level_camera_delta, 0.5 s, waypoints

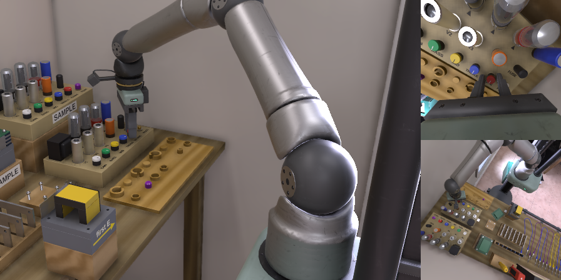R -187 599 1253, -1 100 0, -32 0 95, 27. Camera 660, 1 44 90, 100 -3 0

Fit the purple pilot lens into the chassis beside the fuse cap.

R509458472501494498500
